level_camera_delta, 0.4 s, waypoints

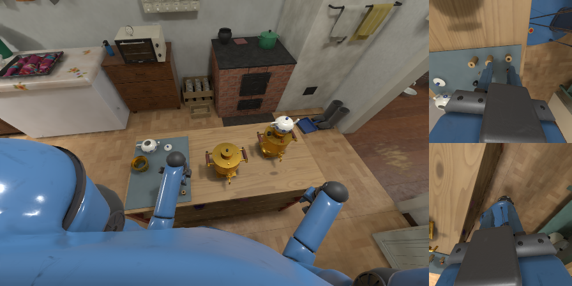R 441 778 181, 5 100 6, 70 1 -72, 32. L -159 795 305, 0 100 0, -14 0 -99, 34. Base. Head 14 56. Camera 947, 0 83 56, 100 0 0

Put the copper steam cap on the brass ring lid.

R500499500500500500500 L500500500 B470542498
